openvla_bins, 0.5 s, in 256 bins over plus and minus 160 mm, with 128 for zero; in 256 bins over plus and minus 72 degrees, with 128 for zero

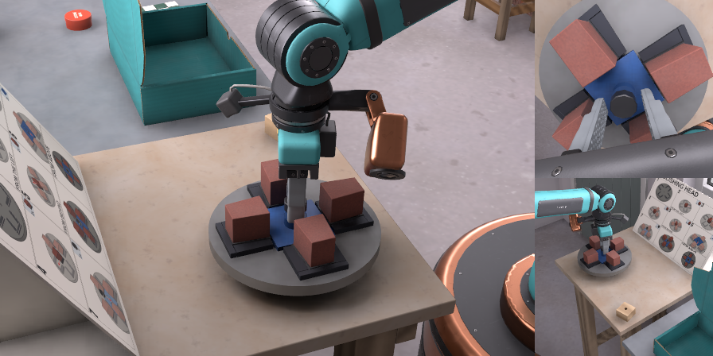R 36 29 1052, -1 81 58, 1 -58 81, 41. Camera 725, 1 -81 -58

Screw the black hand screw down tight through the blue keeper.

128 128 128 128 129 129 3
